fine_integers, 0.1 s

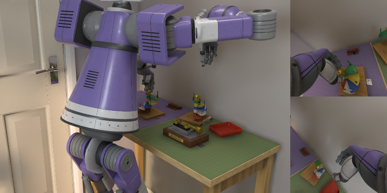R 430 -171 1107, 0 0 -100, 100 0 0, 35, tips 15 22 124, 24 72 125, 7 72 125, -10 40 66. L 403 116 928, 0 -1 -100, -98 -22 0, 26, tips 15 -26 124, 24 -67 125, 6 -68 126, -10 -40 66. Base. Camera -917 -731 1420, 79 52 -32, 55 -83 1
42970,-17126,110662,-22205,-22215,66,3537,1536,2160,12409,2367,7197,12525,669,7198,12505,-970,4029,6605,40346,11600,92832,24445,-19639,94,2614,1550,-2637,12397,2367,-6735,12541,636,-6767,12585,-997,-4001,6569,0,0,0

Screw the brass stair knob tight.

42978,-17118,110643,-22199,-22213,63,3522,1530,2209,12384,2365,7202,12523,667,7271,12506,-970,4028,6615,40341,11553,92807,28096,-13986,-9,2620,1569,-2628,12401,2367,-6673,12538,635,-6741,12586,-998,-4002,6579,-10,7,-1
